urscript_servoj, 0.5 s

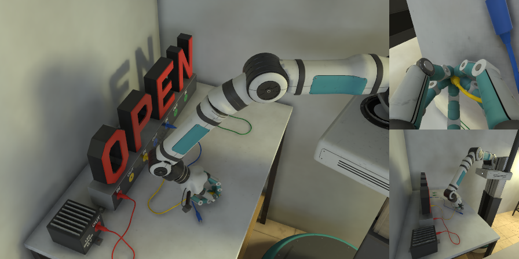R joints -41 80 63 -3 80 70, 418 298 30, -47 -48 -74, 84 -51 -20, 8, tips 0 -12 143, 12 -4 143, 7 10 143, -7 9 142, -11 -4 143. Torso joints 883. Base. Camera -34 977 1117, 44 -56 -70, -78 -62 0
servoj([-0.7210, 1.3914, 1.0962, -0.0537, 1.3917, 1.2187])
rq_move(242)
set_thumb([0.000, -0.012, 0.143])
set_index([0.012, -0.004, 0.143])
set_middle([0.007, 0.010, 0.143])
set_ring([-0.007, 0.009, 0.142])
set_little([-0.011, -0.004, 0.143])
set_torso([0.883])
set_base([0.000, 0.000, 0.0000])

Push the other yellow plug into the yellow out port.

servoj([-0.7256, 1.3482, 1.1508, -0.0626, 1.3528, 1.1895])
rq_move(255)
set_thumb([0.000, -0.001, 0.136])
set_index([-0.006, 0.002, 0.130])
set_middle([-0.004, -0.005, 0.131])
set_ring([0.004, -0.004, 0.131])
set_little([0.006, 0.002, 0.131])
set_base([0.000, 0.000, -0.0002])
